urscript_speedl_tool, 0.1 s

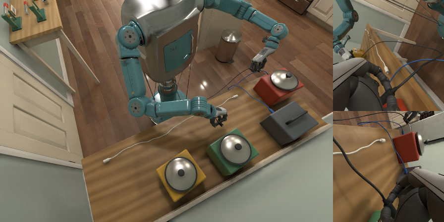R 237 746 288, 25 88 -41, 84 1 54, 3, tips 18 33 106, 19 57 107, 7 45 62. L 514 747 625, 20 89 -42, 90 1 44, 3, tips 19 -34 106, 21 -57 108, 6 -45 62. Base. Camera 826, -5 89 45, 100 5 0

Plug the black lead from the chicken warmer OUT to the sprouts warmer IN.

speedl(in_tool([0.018, -0.006, 0.097, 0.04, 0.52, -0.03]), a=5) # right
rq_move(254) # right
set_thumb([0.000, 0.000, 0.000]) # right
set_index([0.000, 0.000, 0.000]) # right
set_middle([0.000, 0.000, 0.000]) # right
speedl(in_tool([0.015, 0.002, 0.102, 0.00, 0.62, -0.09]), a=5) # left
rq_move(255) # left
set_thumb([0.000, 0.000, 0.000]) # left
set_index([0.000, 0.000, 0.000]) # left
set_middle([0.000, 0.000, 0.000]) # left
set_base([0.000, 0.000, 0.00])
